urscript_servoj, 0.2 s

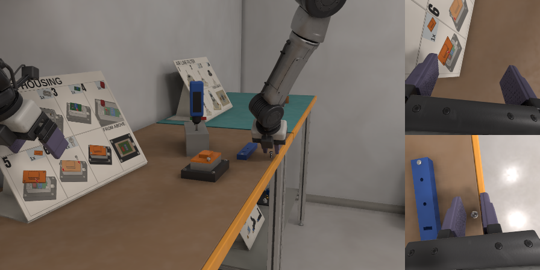R joints 27 47 -92 63 -14 -37 -49, 401 -487 34, 54 -34 -76, -53 -85 0, 23. L joints -56 -4 -7 118 -155 33 -54, 105 116 157, 51 -35 -79, -57 -82 0, 94. Torso joints 747. Base. Camera -659 -42 347, 95 -21 -24, -21 -98 -1
servoj([0.4782, 0.8167, -1.6075, 1.0942, -0.2466, -0.6515, -0.8474]) # right
rq_move(192) # right
servoj([-0.9860, -0.0668, -0.1251, 2.0605, -2.7081, 0.5708, -0.9390]) # left
rq_move(0) # left
set_torso([0.747])
set_base([0.000, 0.000, 0.0000])

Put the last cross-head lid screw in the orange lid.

rq_move(251) # right
set_base([0.000, 0.000, 0.0001])
